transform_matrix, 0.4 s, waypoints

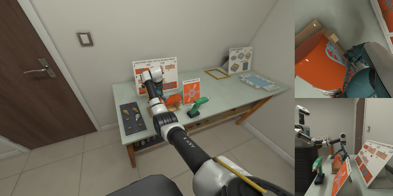R 567 -329 92, -62 -34 -71, 76 0 -65, 87, tips 15 -4 124, 21 98 126, 4 99 126, -13 99 122, -28 101 104. Base. Camera 122 -33 594, 68 -27 -68, -34 -94 3
matrix: -0.218 0.756 -0.617 0.567 0.942 -0.003 -0.336 -0.329 -0.256 -0.654 -0.712 0.092; gripper: 0.087; thumb: 0.015 -0.004 0.124; index: 0.021 0.098 0.126; middle: 0.004 0.099 0.126; ring: -0.013 0.099 0.122; little: -0.028 0.101 0.104
base: 0.000 0.000 0.000

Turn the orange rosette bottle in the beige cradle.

matrix: -0.218 0.756 -0.617 0.566 0.942 -0.002 -0.336 -0.329 -0.255 -0.655 -0.711 0.090; gripper: 0.074; thumb: 0.015 0.004 0.124; index: 0.021 0.092 0.126; middle: 0.004 0.091 0.126; ring: -0.013 0.092 0.122; little: -0.028 0.082 0.109
